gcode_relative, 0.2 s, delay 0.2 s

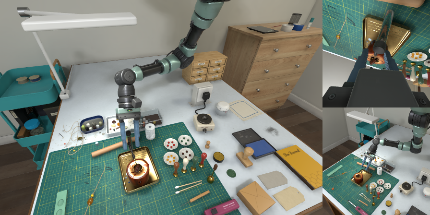R 387 122 88, 10 57 -82, -97 -14 -21, 36. Camera 400 504 554, -25 -74 -62, -95 31 0

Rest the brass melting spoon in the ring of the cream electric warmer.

G91 G1 X0.8 Y3.8 Z-5.8
